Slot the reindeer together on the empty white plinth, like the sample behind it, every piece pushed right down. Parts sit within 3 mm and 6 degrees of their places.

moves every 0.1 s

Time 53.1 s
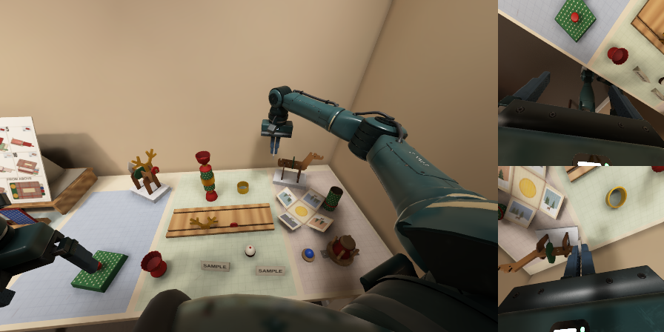C539 R528597394500600499401500516004e570548333 L413590276500600500592500540110e368544216 E476539

R527507519501511500500
R514510511501506500500
R505507505
hold
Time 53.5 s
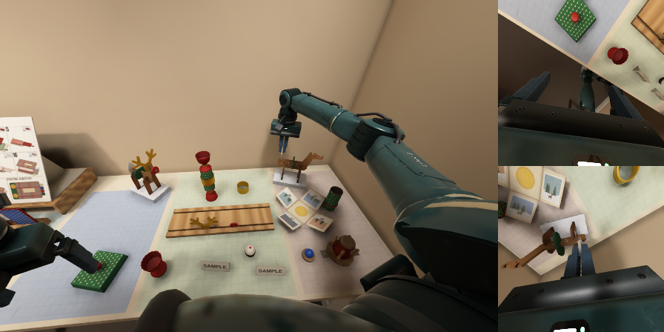C539 R536601400500600500404500527004e570549333 L413590276500600500592500540110e368544216 E476539

R500500500
hold
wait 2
R500503500
R501506501
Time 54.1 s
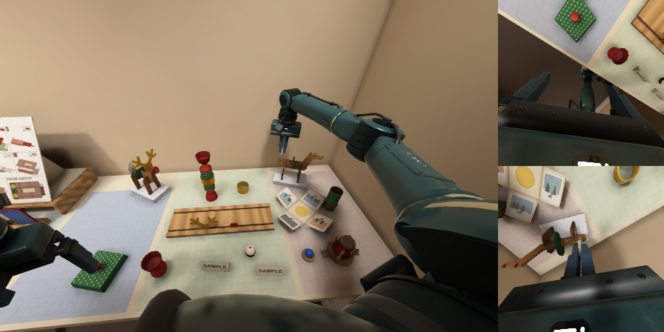C539 R536601400500600500404500527004e570549333 L413590276500600500592500540110e368544217 E476539

R501507501e499498501
R500505501e500497500
R500505500e500501500
R500506500
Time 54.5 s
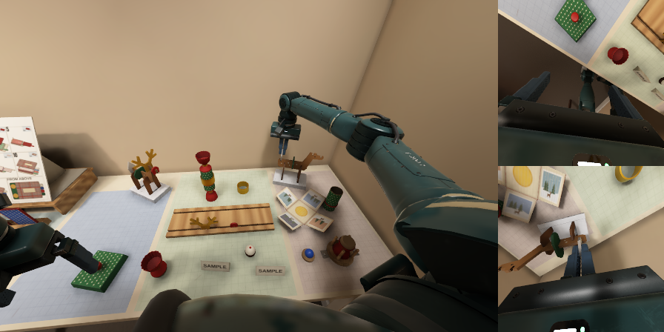C539 R536604400500600500404500527004e569549333 L413590276500600500592500540110e368544217 E476539

R500507500
R500508500
R500509500
R500509500
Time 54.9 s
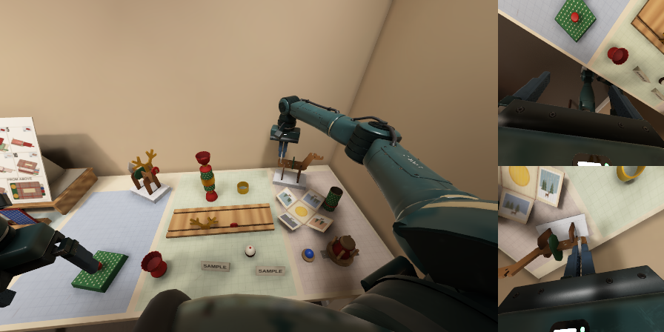C539 R536607400500600500404500527004e569551333 L413590276500600500592500540110e368544216 E476539

R500507500
R500504500
hold
hold
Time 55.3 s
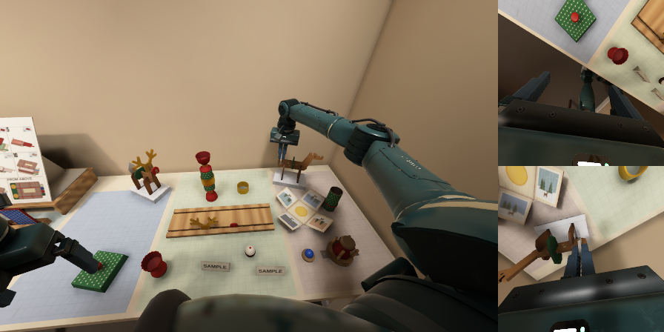C539 R536609400500600500404500527004e569552333 L413590276500600500592500540110e368544216 E476539

R500500500500500500513
hold
hold
hold
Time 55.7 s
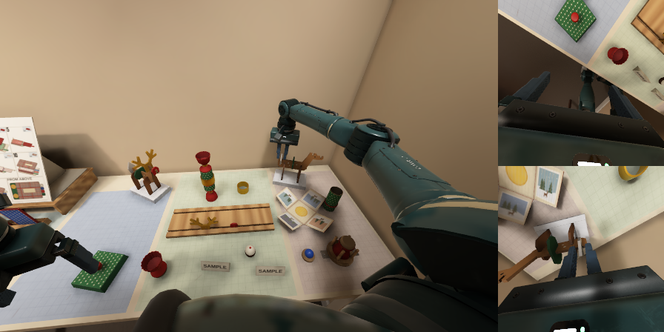C539 R536609400500600500404500527017e569552333 L413590276500600500592500540110e368544216 E476539

R500499500
R500492501
R500484499
R495479493500496500500
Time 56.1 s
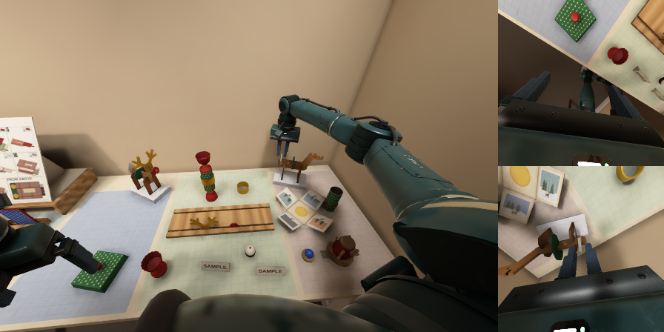C539 R536605400500600500404500526017e569550333 L413590276500600500592500540110e368544216 E476539

R489481485500491500500
R484491479500486500500
R482501476500483500500
R481507475500482500500
